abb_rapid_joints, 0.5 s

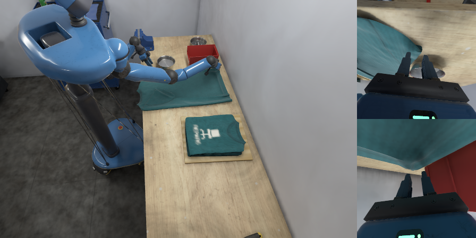R joints 14 52 48 21 -59 -31, 841 -340 930, 69 15 -71, -21 98 0, 28. L joints -19 9 130 12 -114 -19, 461 38 932, 32 -32 -89, 71 71 0, 31. Torso joints 606. Base. Camera -292 -1037 1991, 42 41 -81, 72 -69 3
T_ROB_R: MoveAbsJ [14.5,51.7,47.5,21.4,-59.3,-30.9], vmax, fine, tool0;
T_ROB_R: g_MoveTo 27.8;
T_ROB_L: MoveAbsJ [-19.1,8.7,130.1,12.4,-114.0,-18.6], vmax, fine, tool0;
T_ROB_L: g_MoveTo 30.8;
Set_torso [606.1];
Set_base [0.0,0.0,0.0];

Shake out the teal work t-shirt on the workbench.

T_ROB_R: MoveAbsJ [14.0,58.7,29.7,24.0,-49.1,-35.4], vmax, fine, tool0;
T_ROB_L: MoveAbsJ [-18.8,8.9,124.9,14.5,-111.5,-25.2], vmax, fine, tool0;
